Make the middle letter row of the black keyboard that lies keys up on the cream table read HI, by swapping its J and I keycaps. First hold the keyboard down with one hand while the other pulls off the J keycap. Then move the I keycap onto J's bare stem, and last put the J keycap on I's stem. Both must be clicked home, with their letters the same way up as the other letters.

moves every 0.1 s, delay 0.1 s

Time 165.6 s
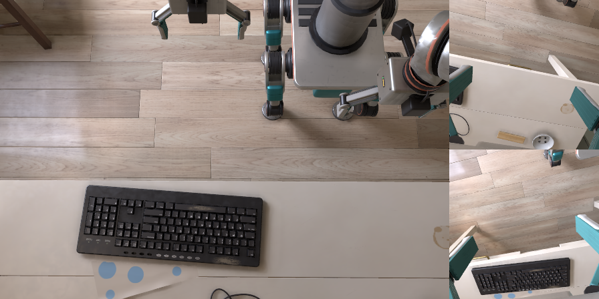C576 R488690356500600500600500500144e444626429 L575688314500600500600500501144e657630332

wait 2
R500500498499500500500
R499500495498500499500
R499500490496500498500e498504500
R498500485495500498500e497505500
R497500480493499497500e497506500
R496499475491499497500e494509500
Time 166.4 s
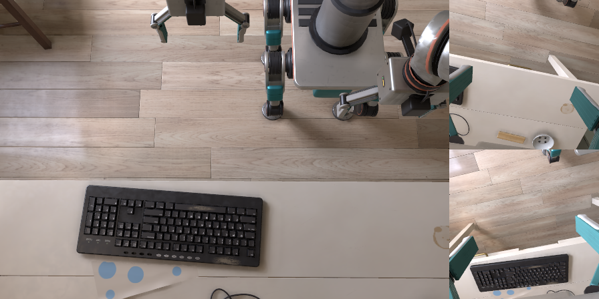C576 R487690354501600497600499500144e444627429 L575688314500600500600500500144e657630332

R494498470488499496500e493511501
R493497466486499496500e492513500
R492496461484499496500e492515500
R490495456483498496500e491517499
R488492451481498496500e491519498
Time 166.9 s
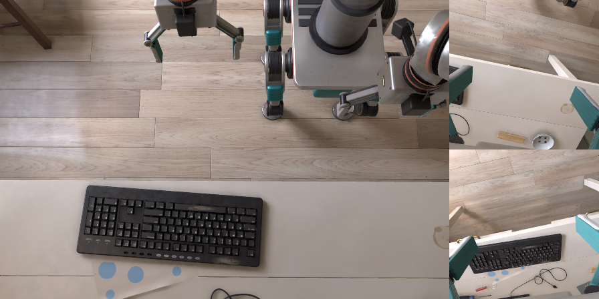C576 R485689342507598481600494502144e441631428 L575688314500600500600500500144e657630332

R485489447479497497500e490520498
R483487444476496498500e490522497
R480484441474496499500e490523497
R478481438473496500500e489525495
R476477437471495502500e489527495
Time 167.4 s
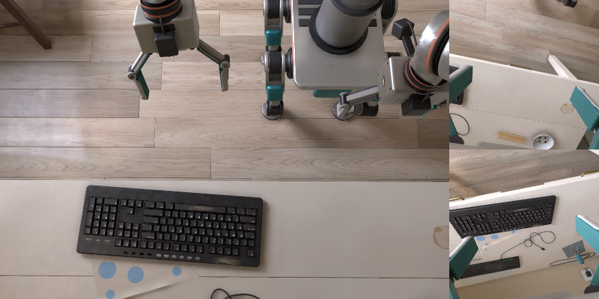C576 R479685321512588455599491509144e437639427 L575688314500600500600500500144e657630332

R474474436470495504500e490527492
R472471436469494506500e490527491
R471469437468494509500e491527488
R471466439466493511500e491529489
R472463442465493514500e492529487
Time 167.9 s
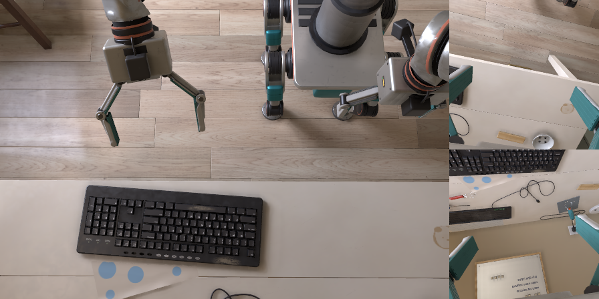C576 R470676298514568428598499518144e433650423 L575688314500600500600500500144e657630332

R474462445465492517500
R478461448465492520500
R483461453465492522500
R489461458465492524500
R496463463465492527500
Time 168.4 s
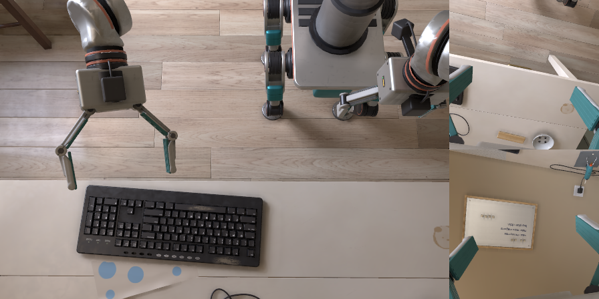C576 R459660273513527405592534522144e430661416 L575688314500600500600500500144e657630332

R505466468466491529500
R514469473466490531500
R522472478466490533500
R528476484466490535500
R533480489467490537500e503519470
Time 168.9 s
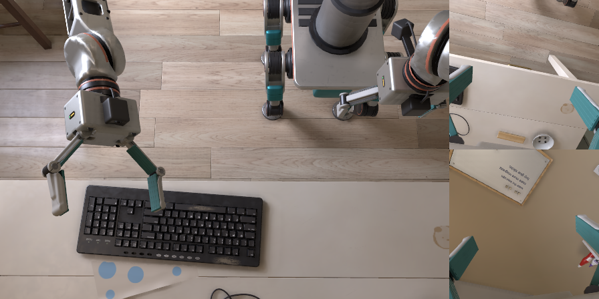C576 R461647261523489403567574507144e430671405 L575688314500600500600500500144e657630332

R538484493467490538500e505514468
R542489497468490540500e506511468
R545495501468490541500e506507470
R543503505469490541500e507505472
R541509507470490540500e507503474
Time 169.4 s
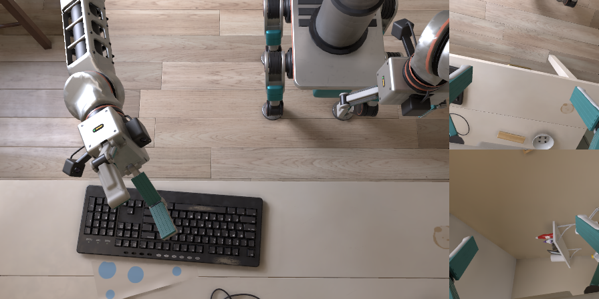C576 R476641258548467419522594474144e432677393 L575688314500600500600500500144e657630332

R538515508472490540500e507501475
R534521509473490540500e507498477
R530527508475490540500
R526532507477490539500
R521536507479489538500
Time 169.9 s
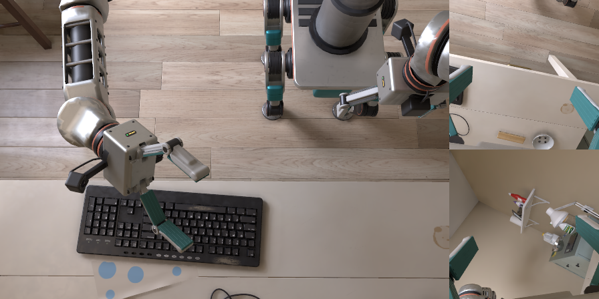C576 R491647261576474440478576439144e434677383 L575688314500600500600500500144e657630332

R516540507482489537500e508493478
R510542506484488536500e508490480
R504543506486488534500e508488482
R500542506488488533500
R495541505491488531500
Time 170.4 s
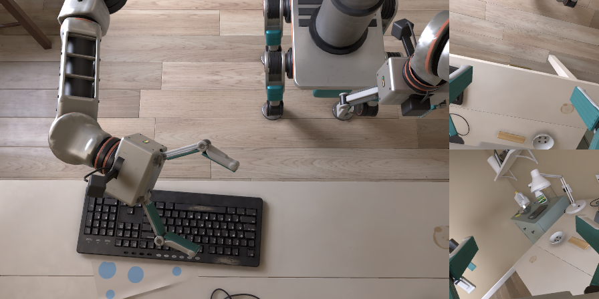C576 R497662264590503456459539418144e437675375 L575688314500600500600500500144e657630332

R491539505493489529500
R487536505495489527500
R485533505496490526500
R483528506497490524500
R482525506498491522500
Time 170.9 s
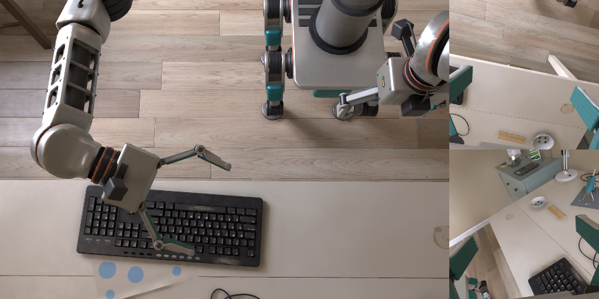C576 R494678266588535469462514408144e440671369 L575688314500600500600500500144e657630332

R480521506499492520500
R480518505500493518500
R481515505501494516500
R483513505501495514500
R484510505501496512500
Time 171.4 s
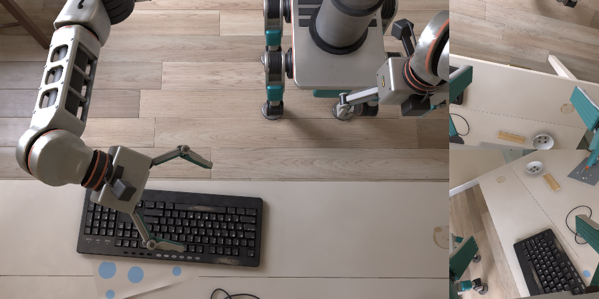C576 R486686268579558477470503405144e443666365 L575688314500600500600500500144e657630332

R485508504501496510500
R487506503501497509500
R490505503501497507500
R492503503501498505500
R495502502501499503500
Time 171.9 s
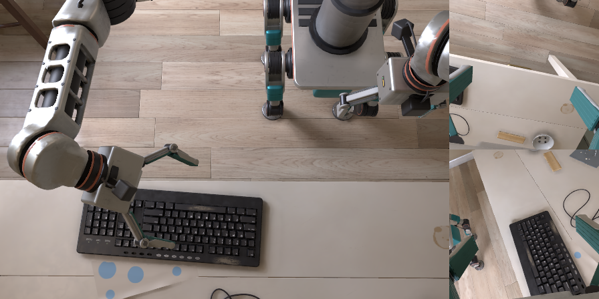C576 R480690269571568482475500403144e444663363 L575688314500600500600500500144e657630332

hold
hold
R500500500500500501500
hold
hold
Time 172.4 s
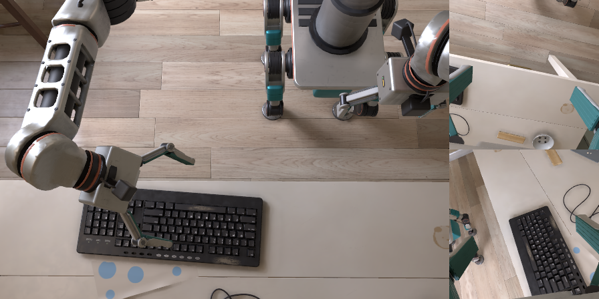C576 R479690270569570483476500403144e445663363 L575688314500600500600500500144e657630332

hold
R500504500e499505497 L500503500
R500512499501500500500e499515496 L500510499501500500500e501506496
R500523498502500500500e497527494 L500520498e501513492
R500532497e494536494 L500529497502500500500e502520488
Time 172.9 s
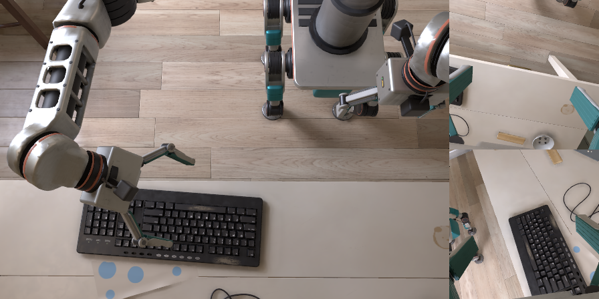C576 R479692270568571483476500403144e445664362 L575690314500600500600500500144e657631332

R499538498502500500500e492542495 L500536497502500500500e503526484
R499535498e491541496 L500533498e503527483
R500531500e491539496 L500530499501500500500e503527483
R500527500501500499500e492536497 L500526500e502526483
R500526500e492536497 L500526500e502526483
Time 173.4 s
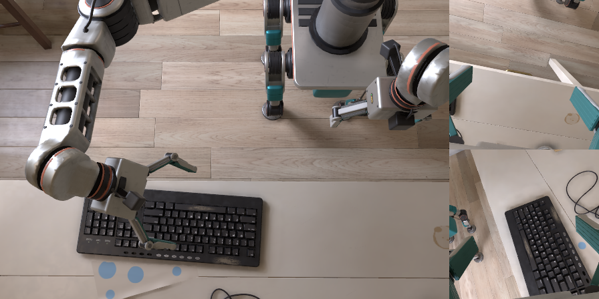C576 R479706269568571485476502403144e442679360 L575703313500600503600500500144e658640326

R500527500e492537496 L500526500e502527482
R500527500e492538497 L500527500e502528482
R500524501e492537497 L500524501e502527483
R500523501499500500500e493538497 L500525501e501527483
R500520501e494535497 L500522501e501524485
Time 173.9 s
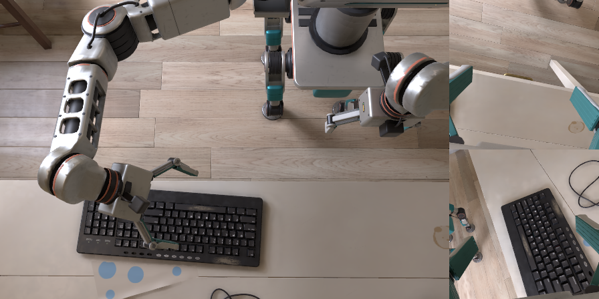C576 R479717269569571485476503403144e438694359 L575714313500600503600500501144e659652319

R500519501e494533498 L500520501499500500500e501521487
R500514502499499500500e494532497 L500516502e500519489
R500508502498499500500e495530496 L500512502498500500500e500516491
R501501501e498522496 L500505502498500500500
R500496501498500500500 L500499502
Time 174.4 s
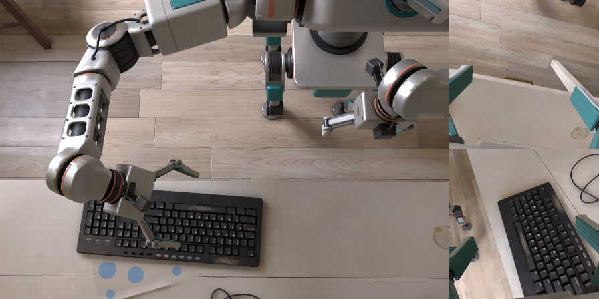C576 R479724270568571484476501403144e436708358 L575721314500600501600500501144e659661313

hold
hold
hold
hold
hold
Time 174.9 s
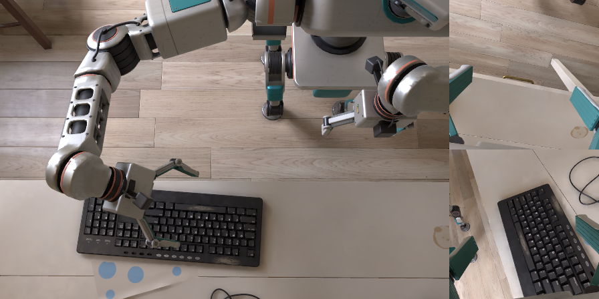C576 R479723270568571483476500403144e436711358 L575721314500600500600500501144e659661313

R500502500500500500490 L500500493502496502496e505510494
R500506498500500500480 L498502483504492505500e508522487
R500508496e500504500 L495504473506487508500e511531483
R501508495500500499479 L490504467508484511500e512533483
R500507496 L484505466509482512500
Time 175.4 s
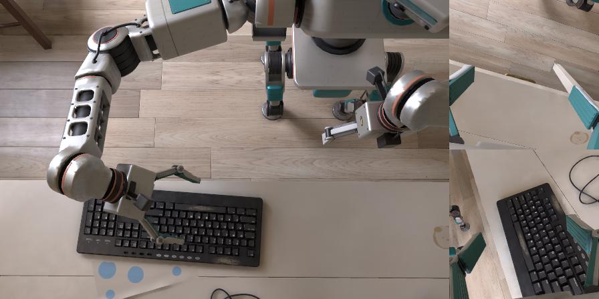C576 R479724269568571483476500403120e436712358 L574721309494600504599506510140e661666310

R500509496500500500491 L480507465509481513500
R500511495 L476510466510480513500
R500511495500500500491 L474510467509480513500
R500509496 L471508470509480513500
R500509497500500500491 L470509472509480513500
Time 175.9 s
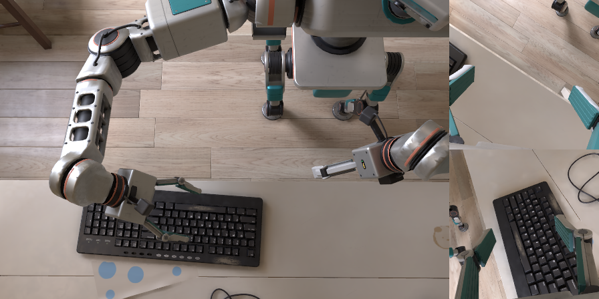C576 R479727268569571483476500403095e436712357 L566724295474596513591519537140e663678305

R500510497 L469510472509480513500
R501510497500500500491 L468511473509480514500
R501510497 L467510474509480514500
R500510497500500500490 L466511476509480514500
R500510497 L466511476509480513500
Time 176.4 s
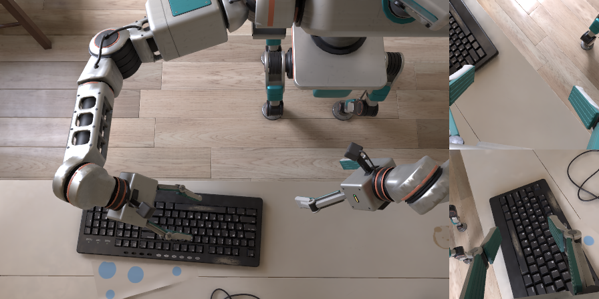C576 R479731266569571483476500403072e436713357 L553727284454587515572527563140e660691302

R500510497500500500491 L466511477509480513500
R500510498 L465511478509480513500
R500510498500500500491 L465512479509480514500
R500510498 L465512479509480514500
R500510498500500500491 L465513479509480514500
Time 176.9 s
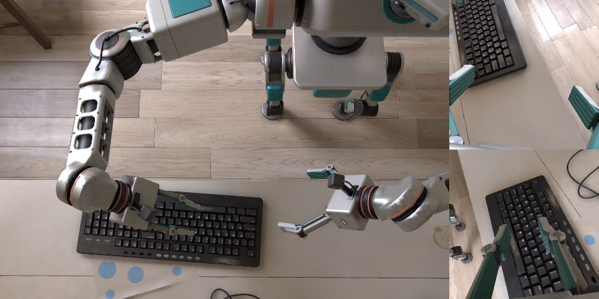C576 R479735265569571483476500403046e436714357 L539732275436576511547528584140e656704300

R500510498 L464512480509480514500
R500510498500500499491 L464513481509480513500
R500510498 L465513481509480513500
R500510499500500500491 L465514482509480513500
R499510499 L465516483509480514500
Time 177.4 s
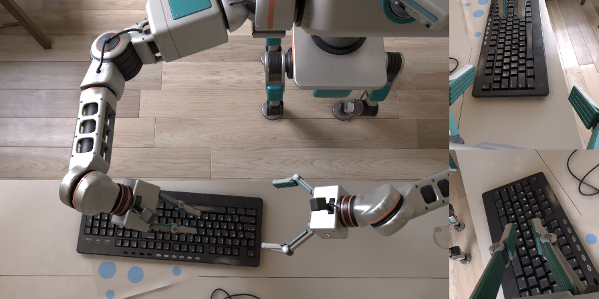C576 R479739265569570483476500403023e436716357 L524737267422562500517521596140e650717302

R500510500 L464516484509480514500
R500510499 L464517485509480514500
R500510499 L465517486509480513500e476534514
R500509500 L469517489508482512500e478531514
R500508500 L473515492507484510500
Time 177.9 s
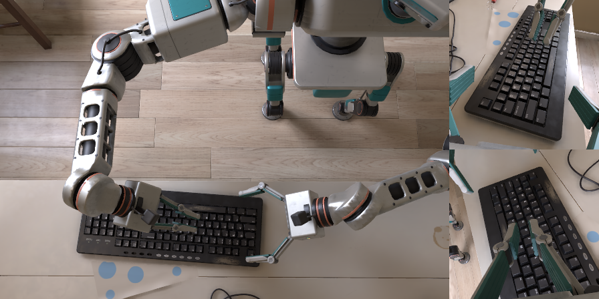C576 R479743264569571483476500403018e436717357 L510744261414548485487509599140e642729305

R500506500 L480512494505488508500
R500504500 L485509496503491506500
L492506498
L496504499501497502500
hold
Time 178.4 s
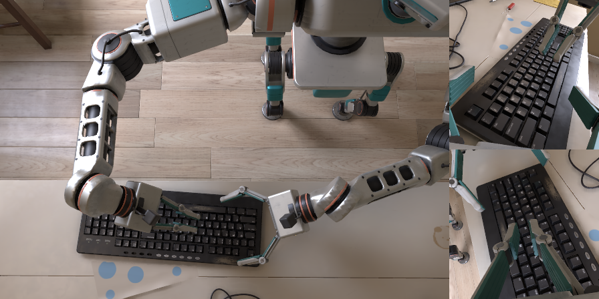C576 R479745264569571483476500403018e436717358 L503748259412541475473501596140e636737310

hold
hold
R499507500 L499510500
R498513500 L498518501
R498515501501501500500 L497522501
R499513500 L498518501
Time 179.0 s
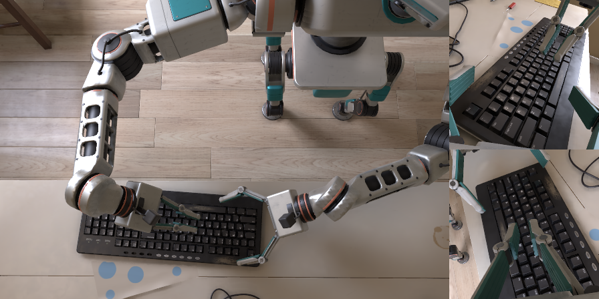C576 R479746264569571483476500403018e436718358 L503750259412541474472500596140e635739310

R500507500 L499510500
R500503500
hold
L500501500
hold
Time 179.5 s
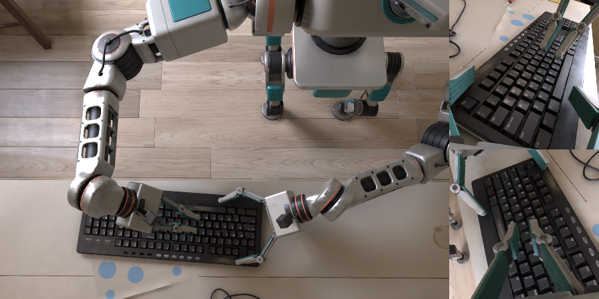C576 R478750264569571483475501403018e436719358 L502755259412541474472500596140e635741312

hold
L500502500
L500504500
L500507500
L500509500
L500510500
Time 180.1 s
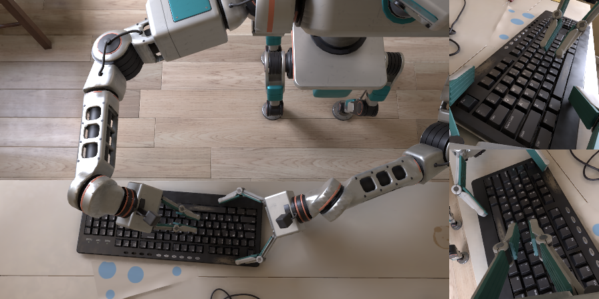C576 R478750264569571483475501403018e436719358 L502756259412540474472500596140e635742312

L500513500
L500514500
hold
hold
hold
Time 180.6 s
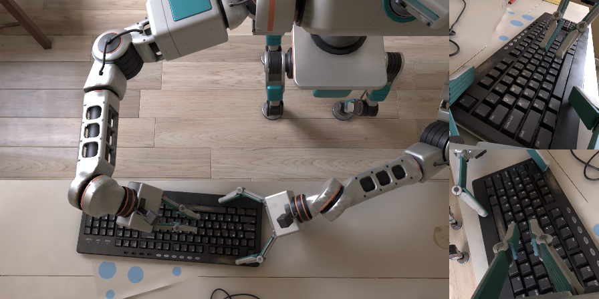C576 R479750265569571483475501403018e436719358 L502756259412539474472500596141e635743312

hold
hold
R499502499499500500500
R498505498 L501516500
R498508498 L501518500
R498509497 L501520500
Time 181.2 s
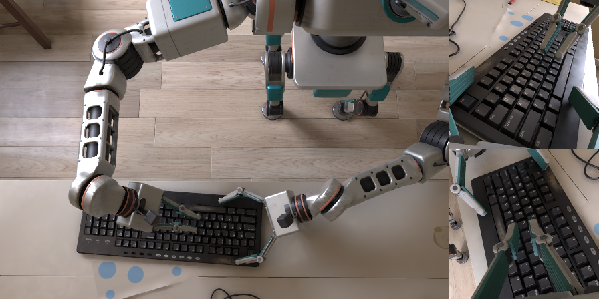C576 R478751265569571483476500403018e436719359 L502756259411538474472500596141e635743312

R499507496
R499505495 L501521499
R498503495501500499500 L501522499
R498502495503500499500
R498502495506500499500
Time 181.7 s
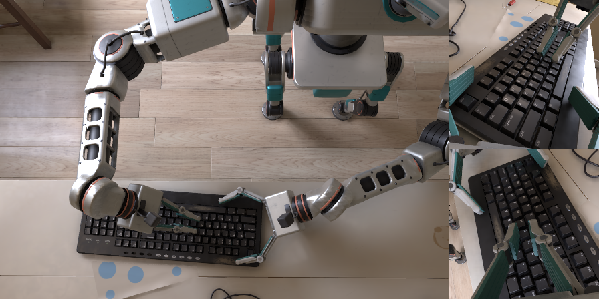C576 R478753264569570483476501403018e437720358 L502756259411538474472500596141e635743313

R498501495508500499500
R498501495509500498500
R498501495509500498500
hold
R498502496503501499482
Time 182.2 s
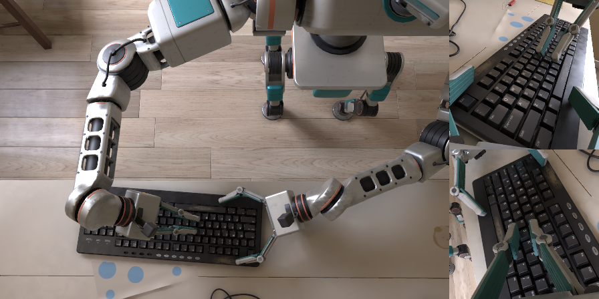C576 R478752263571570492477512403018e439720352 L502756259411537474472500596141e635744313

R498502496501501500500
hold
hold
L501523500
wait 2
R498500498
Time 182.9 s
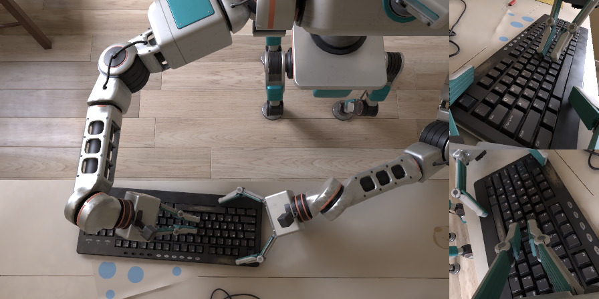C576 R478752263572570493477514404013e440720350 L502756259411537474472500596141e635744313

R499498499 L501524500
R499496500
R499495499
R499494499
R499494499
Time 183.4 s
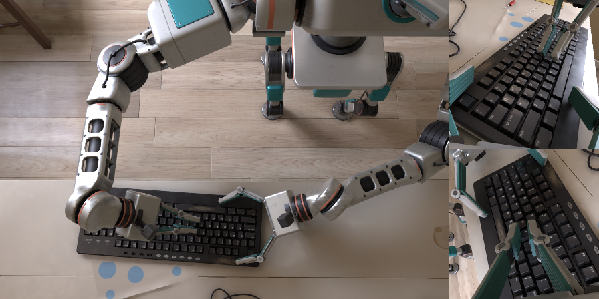C576 R478751263571570492476513404005e439720351 L502756260411537474472500596141e635744313

R499499499
L502525497
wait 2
R499502498
R499503499499500500518
R498503500495500501500
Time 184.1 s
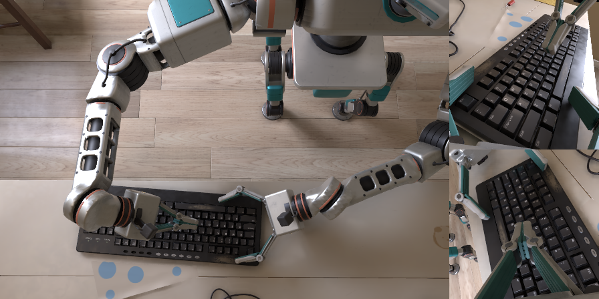C576 R478750264571570492476513404000e439719351 L502756260411537474472500596141e635744313

R498503502491500502500
R498503502489500503500
R499503502491500502500
hold
hold
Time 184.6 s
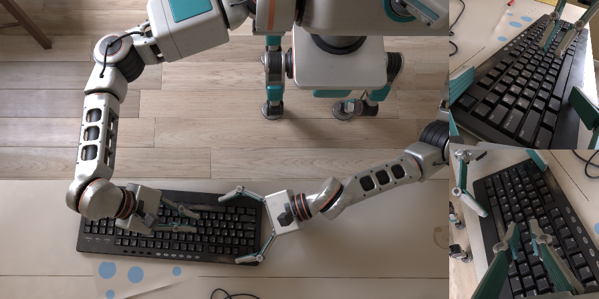C576 R478750265569571485476502403018e437719357 L502756260411537474472500596141e635744313

hold
R499503498500500500500
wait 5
R498504497
R498505496
hold
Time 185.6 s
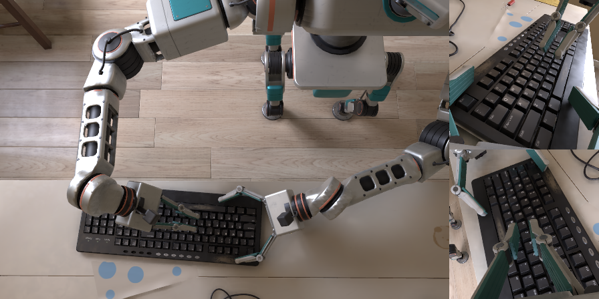C576 R478750265569571483476500403018e436719359 L502756260411537474472500596141e635744313

hold
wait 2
R500505500
R500508501
R500511501
R499511499 L502526497
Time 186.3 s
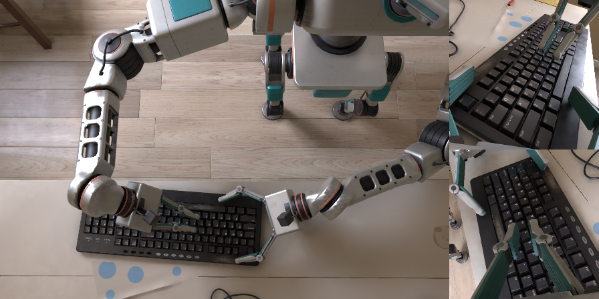C576 R478751265569571483476500403018e436719358 L502756260411537474472500596141e635744313

R499510496
R498508494
R498506494502500500500
R498506494504500500500
R498505495506500499500
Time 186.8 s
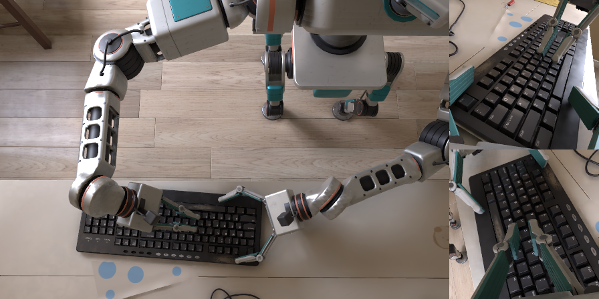C576 R478753265569570483476500403018e436720358 L502756260411537474472500596141e635744313

R498505494508501498500
R498505494509501498500
R498505494509501498500
R498505495507500499500
R498506495504500500482
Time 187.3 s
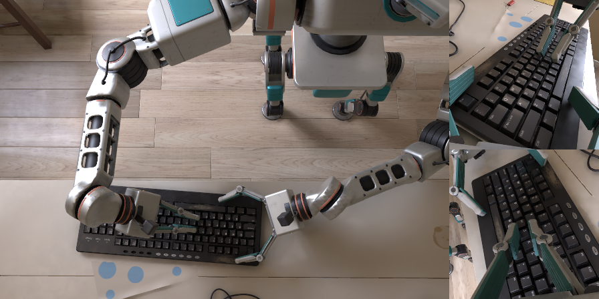C576 R478752264571570490476511403018e439720352 L502756260411537474472500596141e635744313

hold
R498506496
hold
hold
R499506500
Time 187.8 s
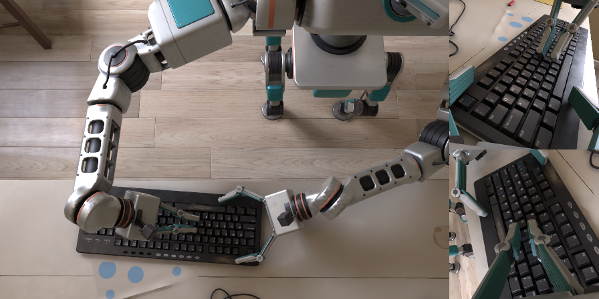C576 R478752264571570493477514404014e440720350 L502756260411537474472500596141e635744313

R500505503
R500505505
R500505505501500500510
R500505503502500500505
hold
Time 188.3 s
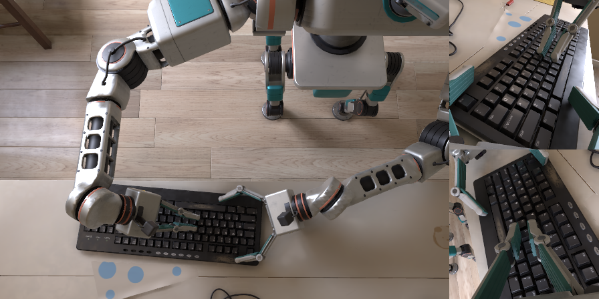C576 R478753265571570491476513404014e439720353 L502756260411537475473500596141e635744313

hold
R499506499501500500500
R499507500496500501500
R499507501492500502500
R500508501488500503500
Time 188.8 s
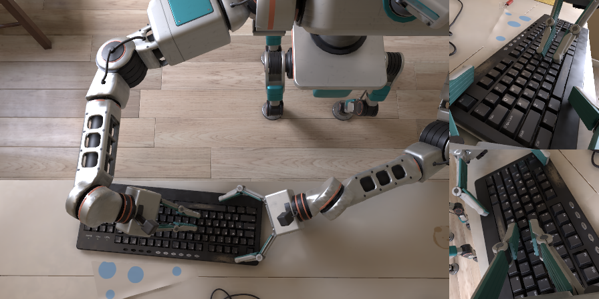C576 R478752265571570491476512404019e438720354 L502756260411537475473500596141e635744313

R500508501487500504500
R500507501489500503500
R500507501492500503500
hold
R500507499498500501481 L502527495
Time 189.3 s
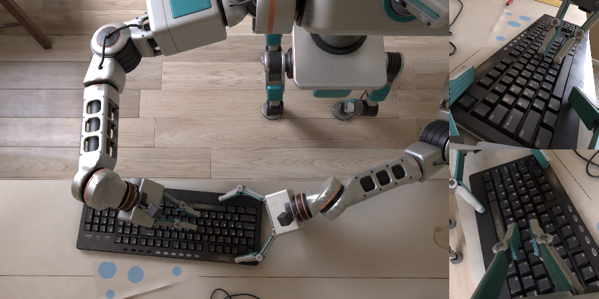C576 R478753266568570479475495403019e435719363 L502756260411537475473500596141e635744313

hold
R499508498
R499508498501499500500
hold
hold
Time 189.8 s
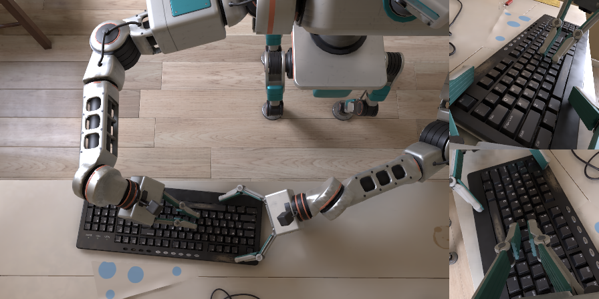C576 R478753266567570477475492403013e434719364 L502756261411537475473500596141e635744313

hold
hold
hold
R500503498501500501512
R500498498
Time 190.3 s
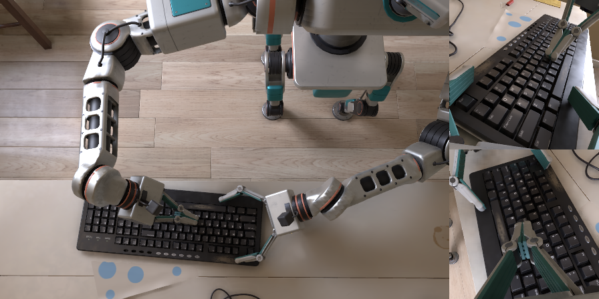C576 R478753267568570478476493403000e434719364 L502756260411537475473500596141e635744313

R500497498
hold
hold
hold
hold
